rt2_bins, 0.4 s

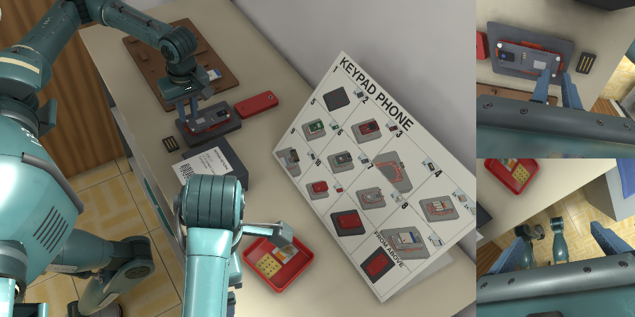R 374 -182 220, 0 0 -100, 0 -100 0, 110. L 383 293 69, 1 0 -100, -96 -29 -1, 20. Base. Camera 348 -430 841, 13 58 -80, 98 -21 0

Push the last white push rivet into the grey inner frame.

0 128 128 128 128 128 128 0 110 186 127 128 128 128 219 128 128 128
